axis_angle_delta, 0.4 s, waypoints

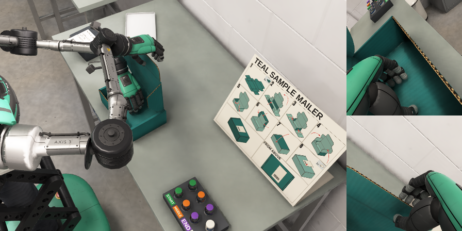R 546 -27 1088, 26 3 -97, 96 8 26, 28, tips 15 26 124, 21 69 125, 4 69 125, -12 70 122, -28 72 110. L 467 26 837, 1 -1 -100, 0 100 -1, 51, tips 15 -14 124, 21 -80 125, 4 -80 125, -12 -81 122, -27 -83 109. Base. Camera 166 -848 1947, 30 53 -79, 86 -51 -1

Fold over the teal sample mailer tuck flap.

right position: 0.2 0.0 -0.2; rotation: 0.47 0.88 0.10 0.1; gripper: 1.9; thumb: 0.0 0.5 0.0; index: 0.0 -0.6 0.0; middle: 0.0 -0.5 0.0; ring: 0.0 -0.5 0.0; little: 0.0 -0.5 0.0
left position: -0.2 0.4 -1.5; rotation: 0.89 0.46 0.00 1.0; thumb: -0.1 0.0 0.1; index: 0.1 0.3 0.1; middle: 0.0 -0.3 0.1; ring: 0.0 0.0 0.0
base: 0.0 0.0 0.0
